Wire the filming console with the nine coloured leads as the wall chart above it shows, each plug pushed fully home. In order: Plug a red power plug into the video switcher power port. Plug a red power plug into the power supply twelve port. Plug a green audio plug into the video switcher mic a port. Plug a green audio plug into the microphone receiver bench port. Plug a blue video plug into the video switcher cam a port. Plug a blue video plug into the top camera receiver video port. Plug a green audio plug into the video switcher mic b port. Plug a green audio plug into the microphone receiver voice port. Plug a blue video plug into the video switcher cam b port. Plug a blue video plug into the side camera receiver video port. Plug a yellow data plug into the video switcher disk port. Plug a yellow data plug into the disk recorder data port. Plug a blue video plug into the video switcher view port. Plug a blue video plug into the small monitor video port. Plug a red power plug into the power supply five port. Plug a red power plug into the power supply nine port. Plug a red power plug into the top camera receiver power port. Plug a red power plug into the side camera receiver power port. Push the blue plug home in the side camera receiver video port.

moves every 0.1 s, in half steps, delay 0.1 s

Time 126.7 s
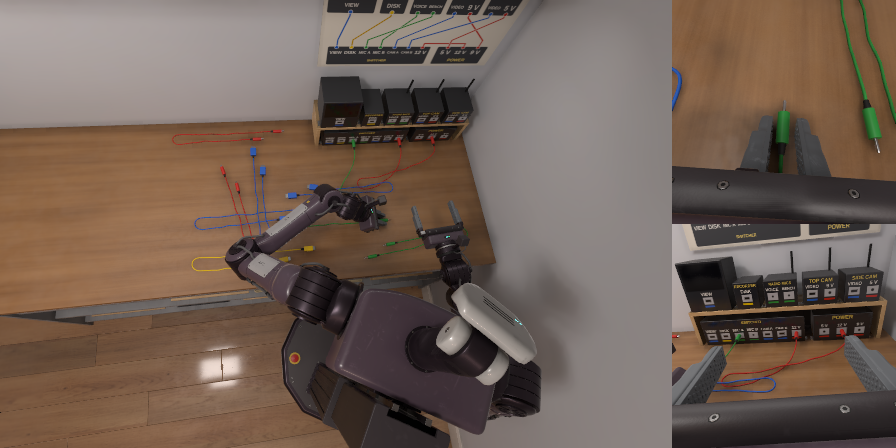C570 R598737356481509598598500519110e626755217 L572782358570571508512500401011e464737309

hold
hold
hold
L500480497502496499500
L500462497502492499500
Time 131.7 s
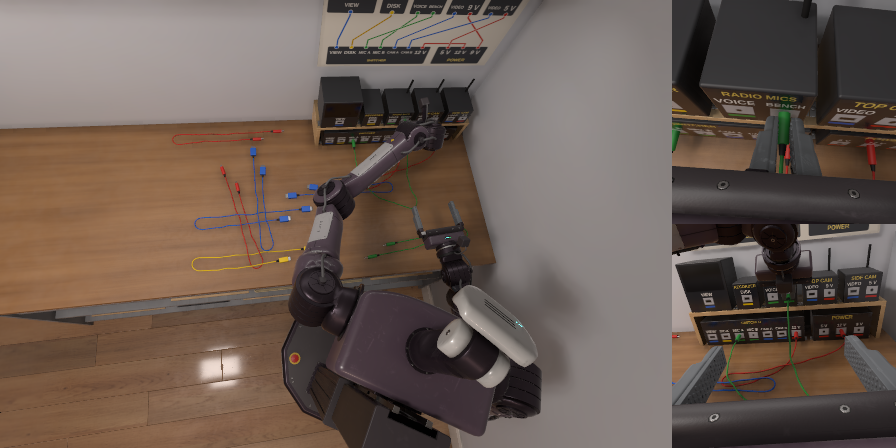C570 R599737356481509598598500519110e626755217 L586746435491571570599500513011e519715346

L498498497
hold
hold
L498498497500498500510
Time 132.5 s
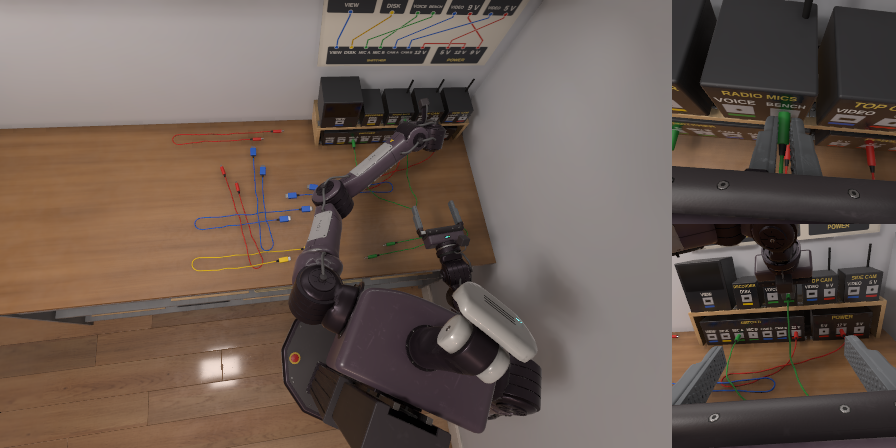C570 R599737356481509598598500519110e626755216 L585746435491571570599500513021e519715345

hold
L499496496
L500486487
L500474474502502499500
L502464458502506499500
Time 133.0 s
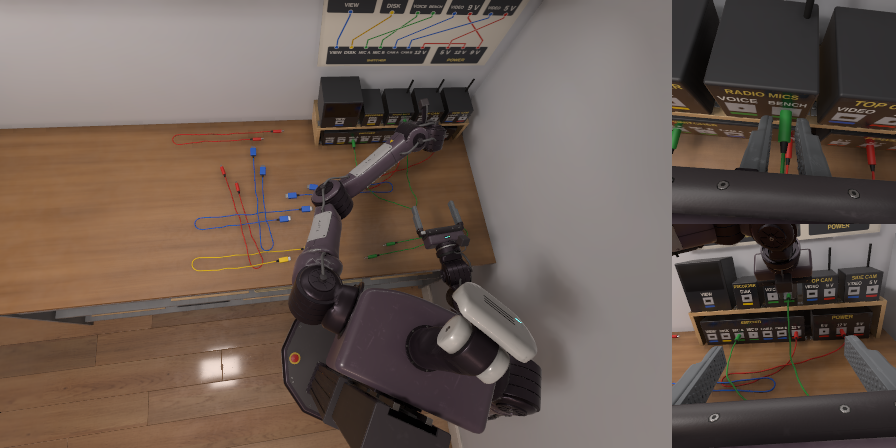C570 R599737356481509598598500519110e626755216 L586745433491571570599499513021e518717345

L503458446503510498500
L502466435506520495500
L497476426509528495500
L489488422511532494500
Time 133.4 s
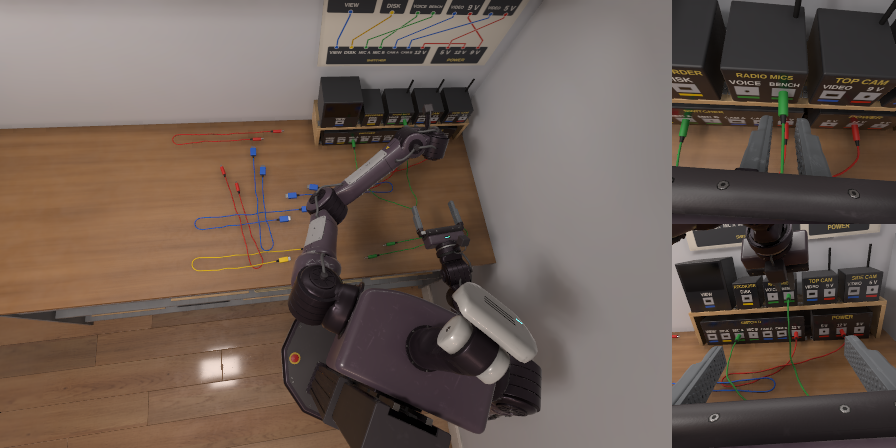C570 R599737356481509598598500520110e626755216 L586737420502568573600496501021e512726340

L489494422512534493500
L487500423513532494500e412518483
L489502425516532495500
L490504426519532495500
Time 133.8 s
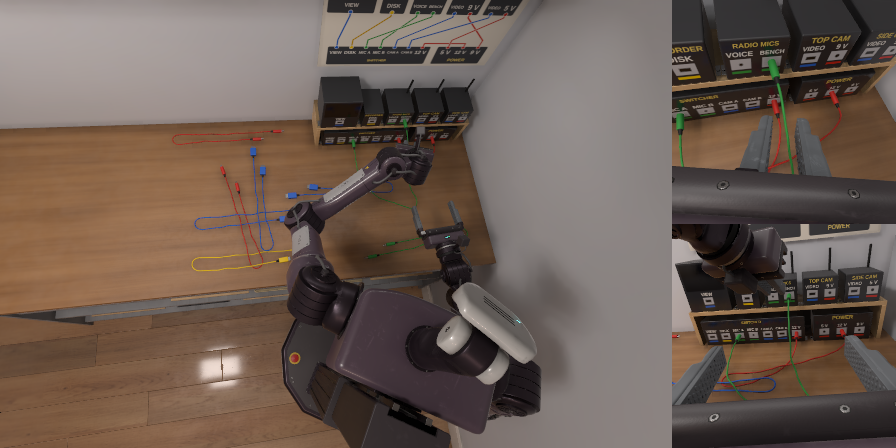C570 R598737356480509598598500520110e626755216 L584736404523560577597493476021e493731335

L490506426519532495500
L491504428519530492500
L491504431521528491500
L489504435521528491500
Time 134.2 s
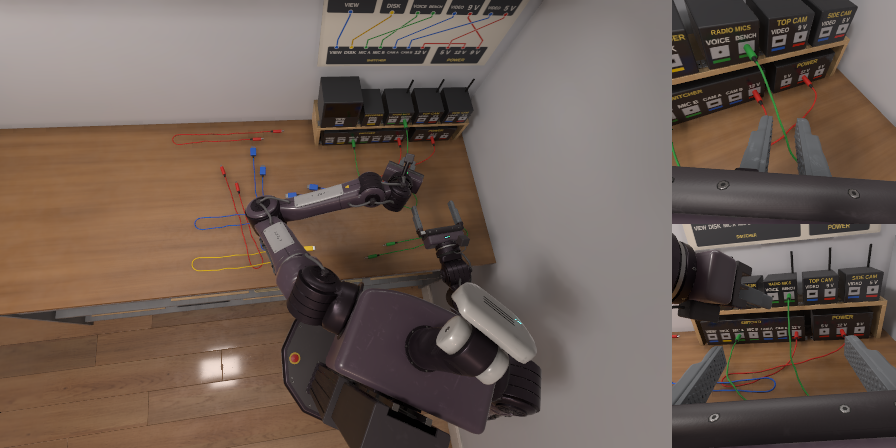C570 R598737356481509598598500520110e626755216 L582737388543546578589494454021e468716334

L489502437521526491500
L490500439523524490500
L490500442523524490500
L491500451520520489500
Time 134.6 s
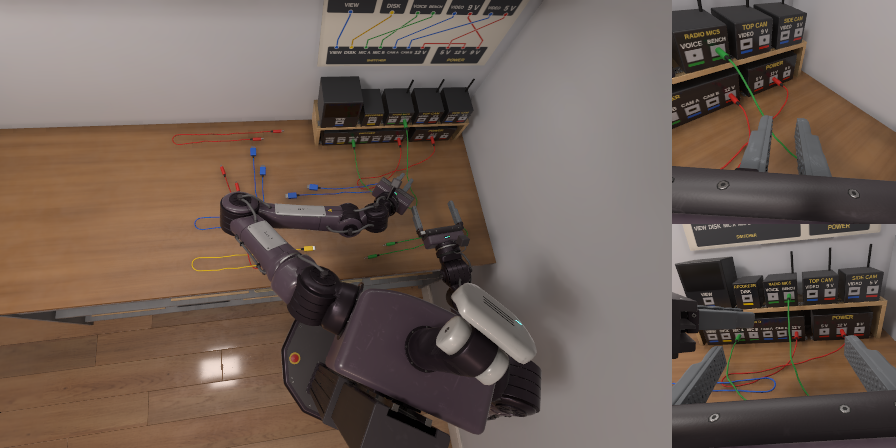C570 R598737356481509598598500520110e626755217 L580738375560531574578497437021e458709329

L495498461515516490500
L496500475511510494500
hold
hold
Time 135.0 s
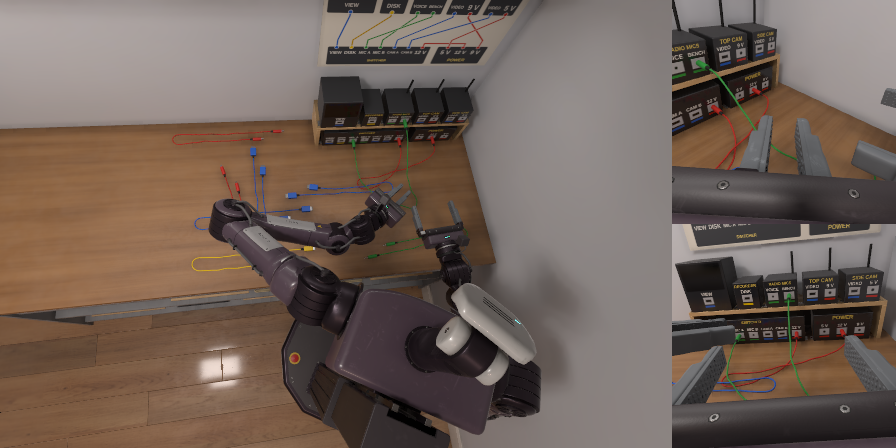C570 R598737356481509598598500520110e626755217 L578738368569521570571500430021e455710326

hold
L502498496
B500500502
B499503510
B498506523
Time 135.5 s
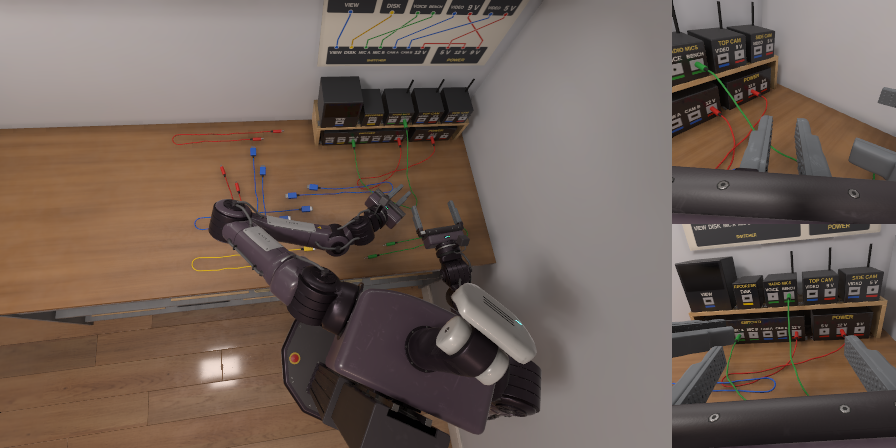C570 R598737357480509598598500520110e626755218 L578738368568520570572500430021e454710325

B497510537
L496500498500500500500 B496513550
B495515560
B495517567
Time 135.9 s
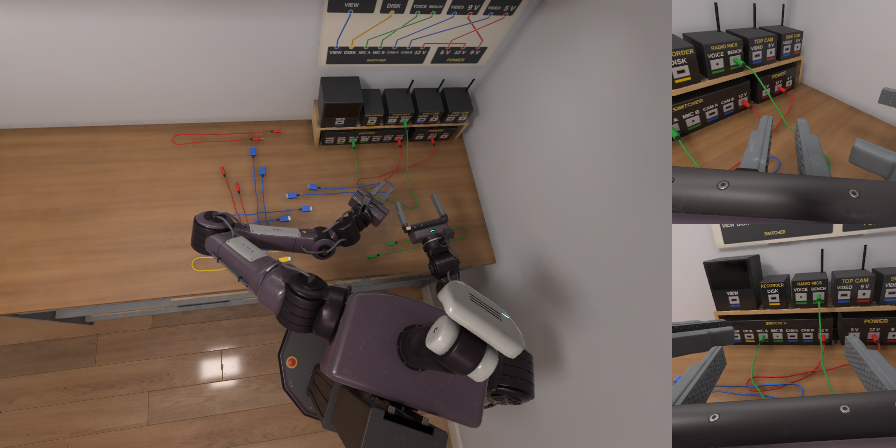C570 R578737362468509594595500532110e623755229 L557738371559521578580500440021e437710311

B494518571
B494518571
B494517569
B495516563
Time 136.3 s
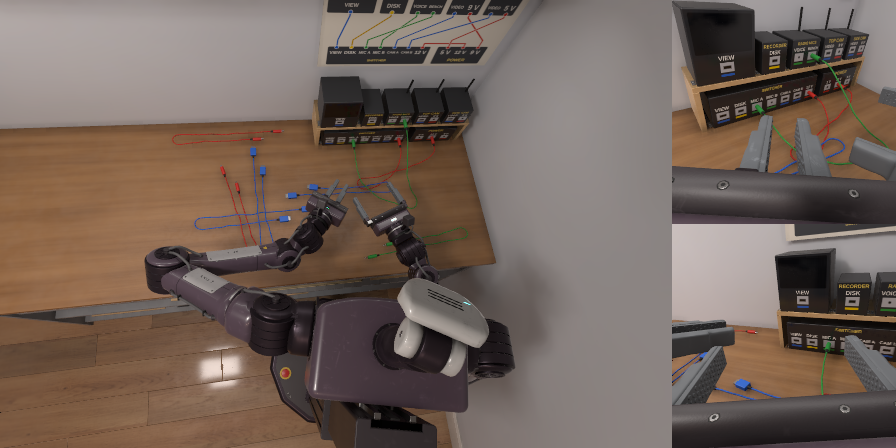C570 R543737365448509585586500552110e615755245 L520738369541521589591500458021e416710285

B495514555
B496511543
B498507531
B499504516
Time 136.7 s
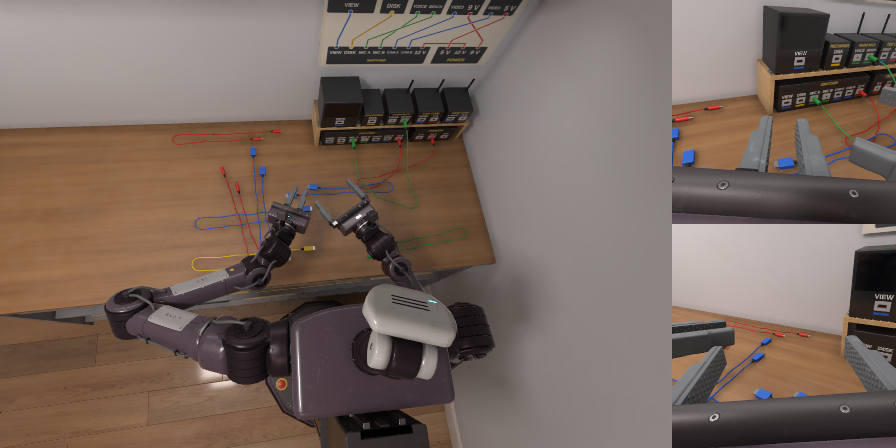C570 R517737362436509576577500564110e609755254 L494738363527521594596500473021e406710266

hold
hold
hold
hold
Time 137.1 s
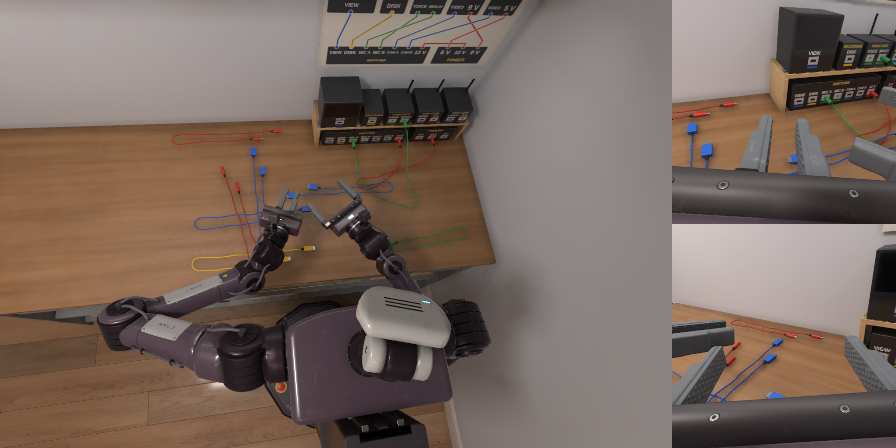C570 R515737362435509575575500566110e608755254 L492738362525521595597500474021e406710265

hold
R500504503499494496460
R499512511495488491460
R499522521493482485460
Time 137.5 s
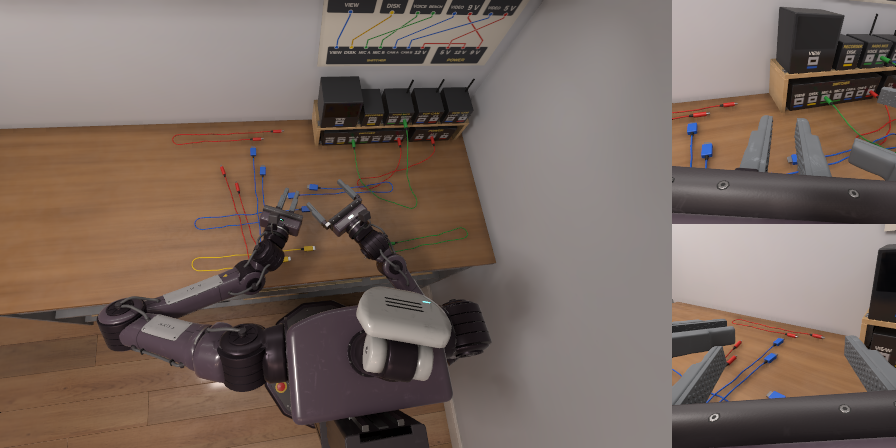C570 R515737363433511573573499568110e610754258 L492738362525521595597500474021e406710265

R498530527491478482460
R499534531488476479460
R499536534487476477460
R499536534487474477467
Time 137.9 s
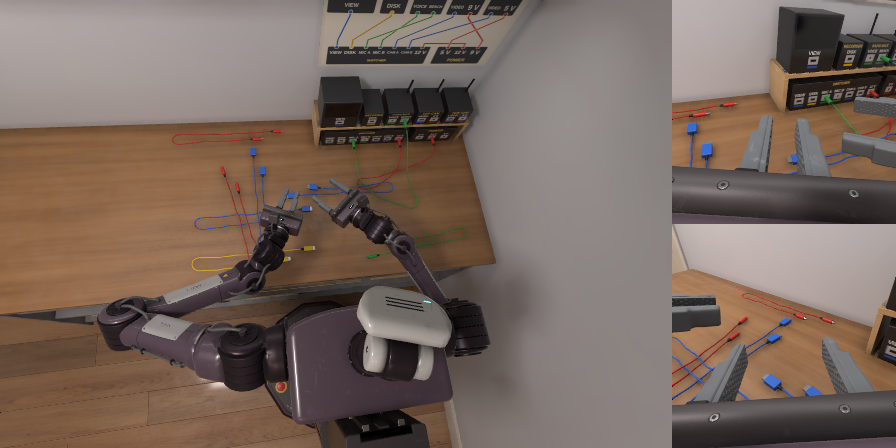C570 R514744369424526560561494579054e614752276 L492738362525521595597500475021e406710265

R501536533489474476500
R501536533489474476500
R499536531487474477500
R501536530488474479500
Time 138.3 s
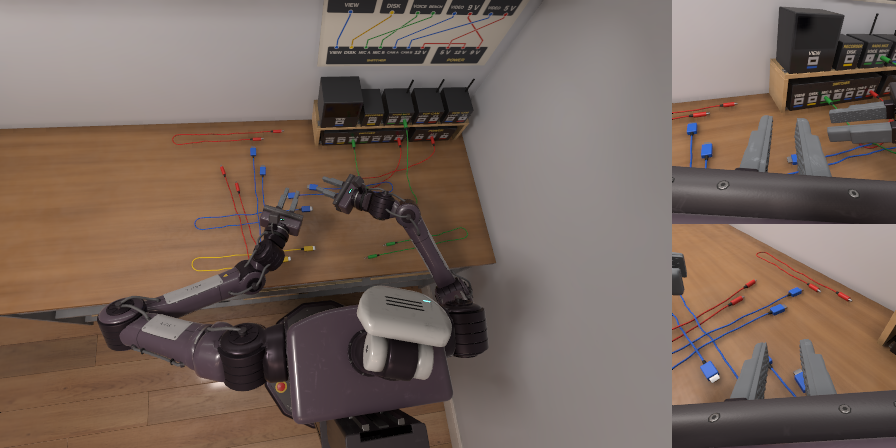C570 R514753377421545541543493590028e613745295 L492738362525521595597500475021e406710265

R501538530488474479500
R500540528487474477500
R499540524489474476500
R498538517491478479500
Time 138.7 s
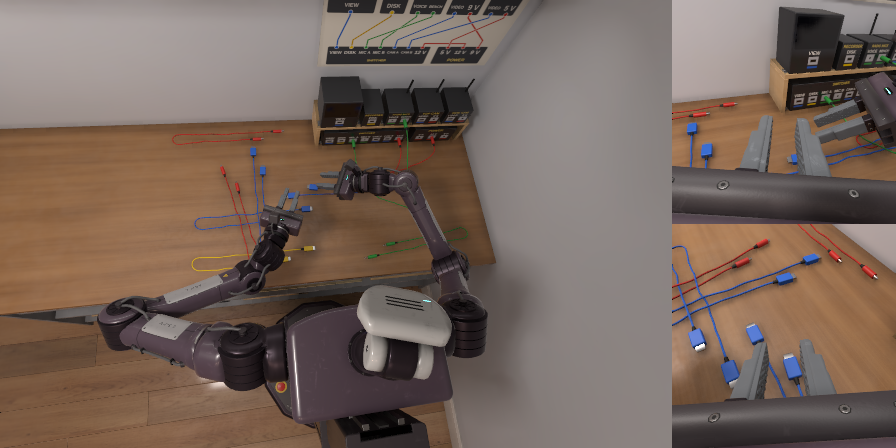C570 R513762384423561521523496597028e606736312 L492738362525521595597500475021e406710265

R496534511492482483500
R495532504493488488500
R494528499497492492500
R498518497
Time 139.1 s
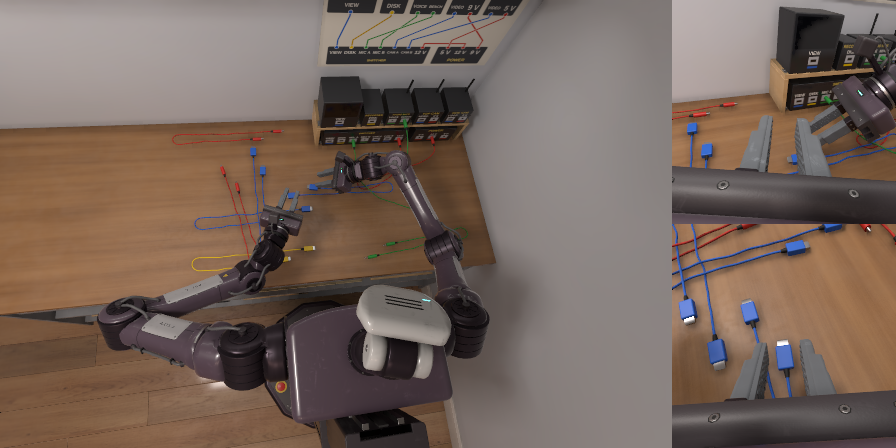C570 R512770386429570508511500599028e600730319 L492738362525521595597500475021e406710265

hold
hold
hold
R494516499500496500500
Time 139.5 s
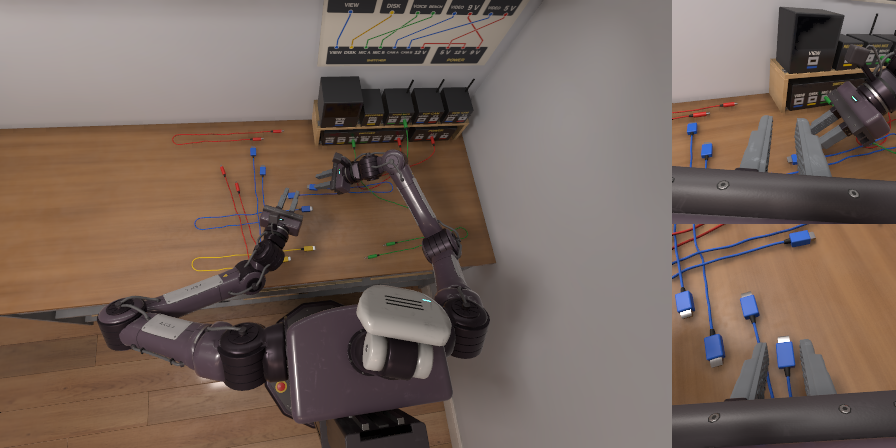C570 R512772386430571507510500600028e600730319 L492738362525521595597500474021e406710265

R489532499500494500500
R492536499500494500500
R498530497
R500520497500498500500
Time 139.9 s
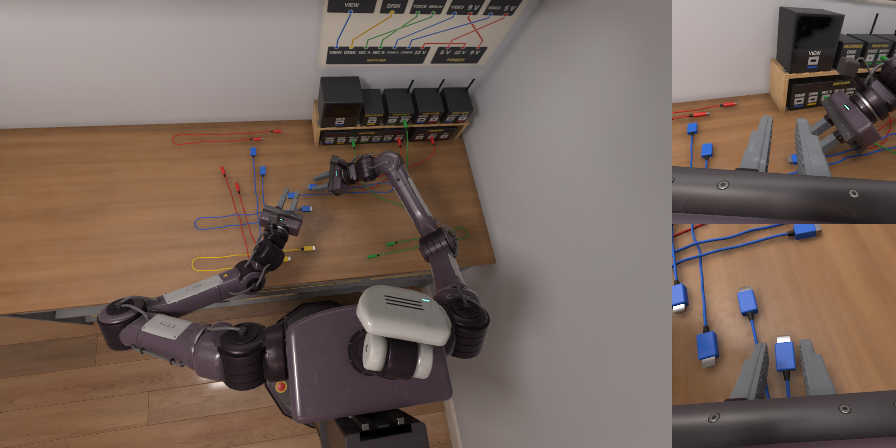C570 R510778387429571504506500600028e597730320 L492738362525521595597500475021e406710265

R500512497
hold
hold
R502500499500500500472
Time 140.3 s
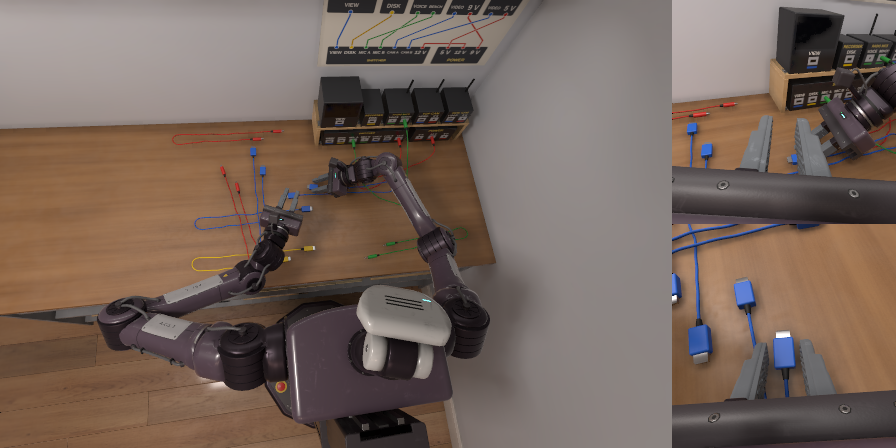C570 R510781386429571504505500600028e597730320 L492738362525521595597500474021e406710265

hold
hold
hold
hold
